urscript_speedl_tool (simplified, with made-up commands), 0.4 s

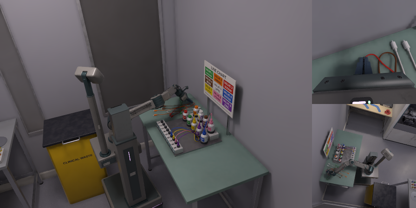R 230 1279 2057, 70 71 5, 7 0 -100, 3. Base. Camera 1295, -4 53 85, 100 9 0

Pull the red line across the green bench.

speedl(in_tool([0.026, 0.003, -0.036, 0.00, 0.00, 0.00]), a=5)
rq_move(255)
set_base([0.000, 0.000, 0.000])
